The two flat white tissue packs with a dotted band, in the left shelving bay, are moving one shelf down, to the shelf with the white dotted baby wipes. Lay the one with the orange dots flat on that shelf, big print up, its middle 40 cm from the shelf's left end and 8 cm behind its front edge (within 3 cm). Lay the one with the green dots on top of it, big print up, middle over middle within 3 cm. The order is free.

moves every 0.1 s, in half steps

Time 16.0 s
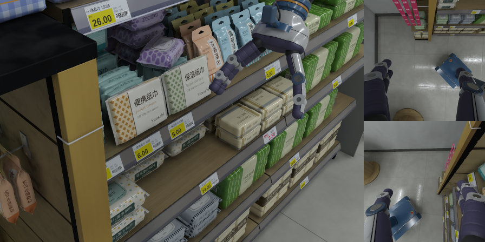C536 R534590392467574442418507556126t500425646i512574647m488574647e641543427 L547575286472595517569508572126t500575645i512426647m488426647e647541284

R506500500t500501500i500499500m500499500 L504500501
R498500509504502501500t500502501i500498501m500498501
R487506518509504502500t500506503i500495502m500495502
R478512526513506503500t500502500i500499500m500499500
R472514529516508503500t500508503i500494502m500494502
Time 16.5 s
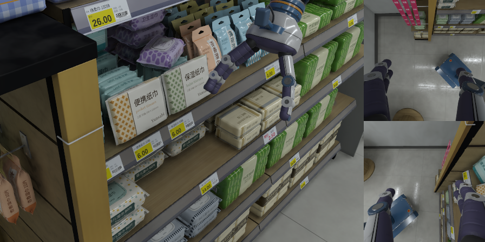C536 R531591396464577448419502559124t500429647i512570648m488570648e639544427 L547575286472595517569508572126t500575645i512426647m488426647e647541284

R471514530517508505500t500501498i500498499m500498499
R472514532517508505500t500501498
R472512532516508506500i500500498m500500498
R472512532517508507500t500502499i500498499m500498499
R474514533519508506500t500504499i500497499m500497499
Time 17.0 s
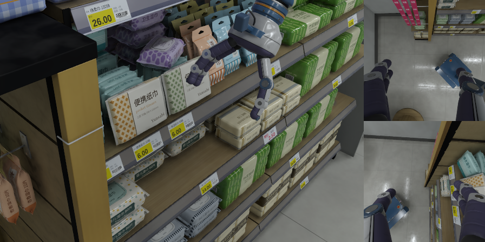C536 R522595404457582462423489563117t500432646i512566647m488566647e634545425 L547575286472595516569508572126t500575645i512426647m488426647e647541284

R474514533517508505500t500504500i500496500m500496500 L506500500
R474512530516508506500t500504500i500496500m500496500
R472512532516508506500t500503500i500495500m500495500
R474512533517506505500i500495500m500495500 L506498500
R472512534517506505500t500503500i500495500m500495500
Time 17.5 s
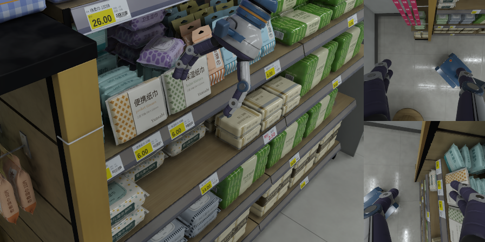C536 R514599413453585477428477565105t500438645i512560647m488560647e629547424 L547575286472595516569508572126t500575645i512426647m488426647e647541284

R474512533519506506500t500497500i500495500m500495500
R474512533517506507500t500497500i500495500m500495500
R475512531516506506500i500495500m500495500
R475512534516506506500t500501500i500499500m500499500
R475512534517506505500t500510501i500495501m500495501
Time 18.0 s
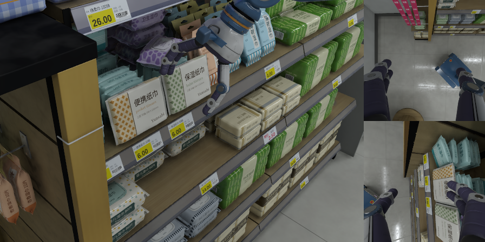C536 R505603421448585492432464564101t500436646i512554647m488554647e623549423 L547575286472595517569508572126t500575645i512426647m488426647e647541284

R474512533519504506500t500509500i500495500m500495500
R474514533519504506500t500514500
R475512531516504506500t500511499i500496499m500496499
R477514533516504506500t500509500i500495500m500495500
R477512533517504507500t500506500i500495500m500495500
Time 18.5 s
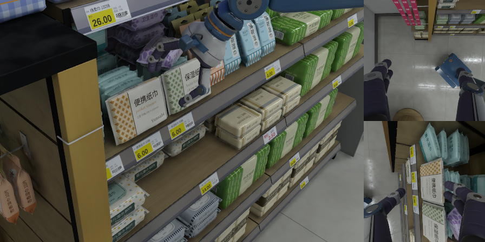C536 R497607430444583506436452559077t500453646i512547646m488547646e617553422 L547575286472595517569508572126t500575645i512426647m488426647e647541284

R477514533517504505500t500505500i500495500m500495500
R478512528517504505500t500499500i500495500m500495500
R487510521512502505500t500500499
R496504510t500501500
Rt500502500i500497500m500497500
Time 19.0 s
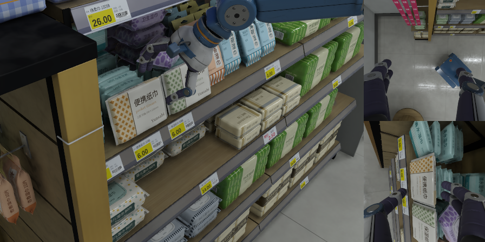C536 R492609435442580515438444555070t500455645i512542647m488542647e612556422 L547575286472595517569508572126t500575645i512426647m488426647e647541284

Rt500505500i500495500m500495500
Rt500501500i500499500m500499500
R507498501t500501500i500501500m500501500
hold
R510498501i500502500m500502500
R511496502
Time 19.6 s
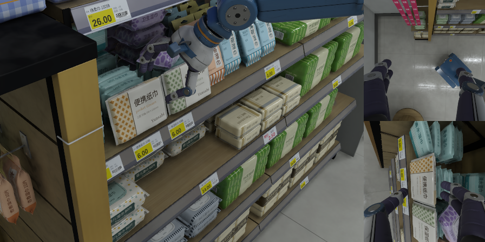C536 R492609435441580515438444555066t500458645i512541647m488541647e613556422 L547575286472595516569508572126t500575645i512426647m488426647e647541284

hold
hold
hold
R492516506t500501500i500499500m500499500
R480532514500502500500t500505500i500496500m500496500
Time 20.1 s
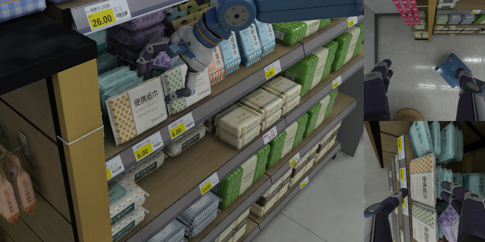C536 R491611435442580515438444556066t500458645i512541647m488541647e612556422 L548575286472595517569508572126t500575645i512426647m488426647e647541284

R470544519
R469546520t500503500i500497500m500497500
R474542514500502500500t500503500i500496500m500496500
R486532507t500503500i500498500m500498500
R509516492502502501500t500504500i500496500m500496500
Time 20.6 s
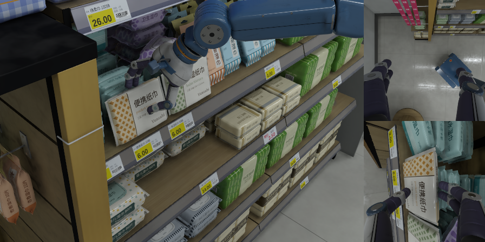C536 R483621438442580515439445556056t500464645i512536647m488536647e603565422 L547575286472595516569508572126t500575645i512426647m488426647e647541284

R531502480t500502500i500498500m500498500
R542494470t500505499i500495499m500495499
R542496470t500505500i500495500m500495500
R534502477i500495500m500495500
R526506483t500504500i500496500m500495500
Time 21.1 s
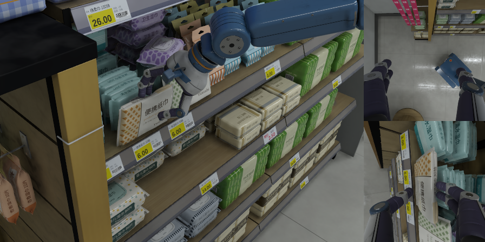C536 R490621431442580516439444556045t500470645i512531646m488531646e609558420 L548575286472595517569508572126t500575645i512426647m488426647e647541284

R519510487t500504500i500495500m500495500
R516510490t500505500i500495500m500495500
R512506495t500504500m500495500
R508502499t500504500i500496500m500495500
R507498501t500504500i500496500m500496500
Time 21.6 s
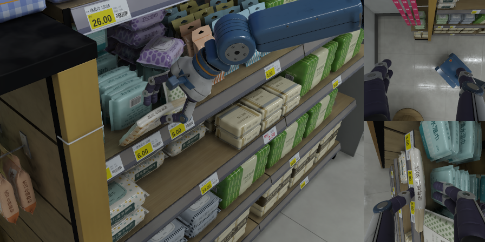C536 R492623429442580516439444556032t500475645i512525646m488525646e611556419 L547575286472595516569508572126t500575645i512426647m488426647e647541284

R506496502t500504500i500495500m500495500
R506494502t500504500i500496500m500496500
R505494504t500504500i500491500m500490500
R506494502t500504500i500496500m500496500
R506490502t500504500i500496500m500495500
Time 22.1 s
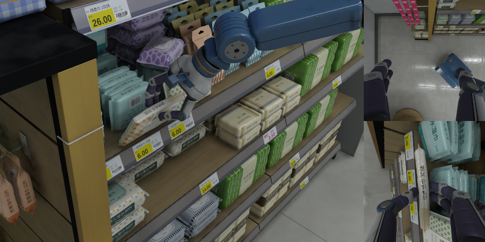C536 R492622430442580516439444556019t500481645i512517646m488517646e611556419 L547575286472595516569508572126t500575645i512426647m488426647e647541284

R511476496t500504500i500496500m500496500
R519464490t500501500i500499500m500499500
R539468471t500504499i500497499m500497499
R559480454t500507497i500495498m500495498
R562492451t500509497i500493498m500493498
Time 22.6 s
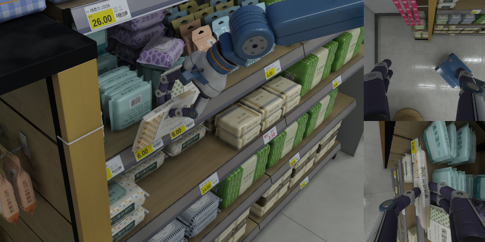C536 R500617423442580516439444556011t500485644i512514646m488513646e617551415 L547575286472595516569508572126t500575645i512426647m488426647e647541284

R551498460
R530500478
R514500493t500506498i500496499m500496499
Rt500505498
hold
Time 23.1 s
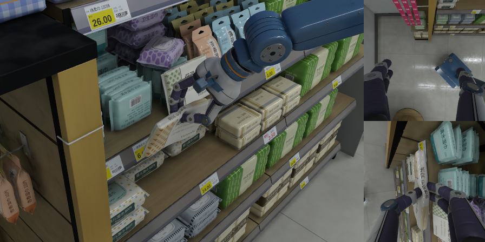C536 R504617419442580516439444556005t500488644i512511645m488510645e622548412 L547575286472595516569508572126t500575645i512426647m488426647e647541284

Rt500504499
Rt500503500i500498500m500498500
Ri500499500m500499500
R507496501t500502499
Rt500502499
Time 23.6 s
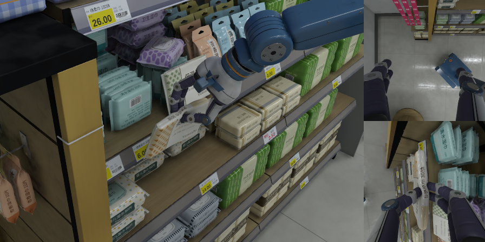C536 R505617418442580516439444556006t500487645i512511646m488510646e623548412 L547575286472595516569508572126t500575645i512426647m488426647e647541284

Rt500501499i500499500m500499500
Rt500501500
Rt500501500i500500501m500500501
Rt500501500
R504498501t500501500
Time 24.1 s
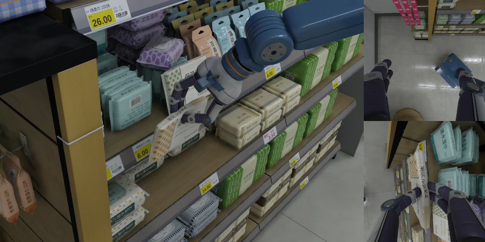C536 R505617418442580516439444556009t500486645i512512647m488512647e623548412 L547575286472595517569508572126t500575645i512426647m488426647e647541284

hold
hold
R507500501
R516516503504496495500
R527536505511492488500
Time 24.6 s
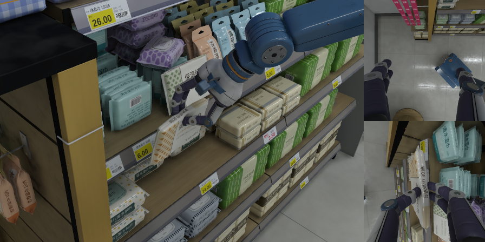C536 R506619419443581517437445554009t500486646i512512647m488511647e623548412 L547575286472595517569508572126t500575645i512426647m488426647e647541284

R542560507517488480500
R550576507521486476500
R554580508522484474500
R552580511524482473500
R548572513524480473500
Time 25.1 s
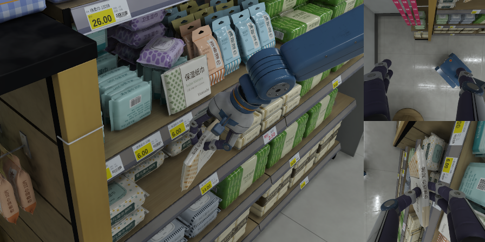C536 R518639421458587526419452534009t500486646i512512647m488511647e620549410 L547575286472595517569508572126t500575645i512426647m488426647e647541284

R546570514524480473500
R543564514522480474500
R538558515524480476500
R532552515525478477500
R529550515524478479500
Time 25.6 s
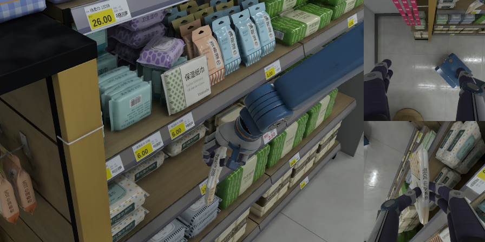C536 R527655425472588538406466508009t500486646i512512647m488511647e614552406 L547575286472595516569508572126t500575645i512426647m488426647e647541284

R528546517523476477500
R524542518523476477500
R520538517523476480500
R517536517523476480500
R514534518523476480500
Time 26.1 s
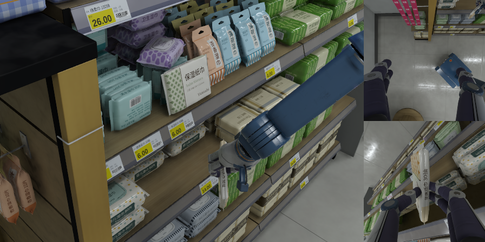C536 R532665429479584550403486482009t500486646i512512647m488511647e607558403 L547575286472595516569508572126t500575645i512426647m488426647e647541284

R510530516523476480500
R508528518523474480500
R507526519524474481500
R504524520524474481500
R501522517523474480500
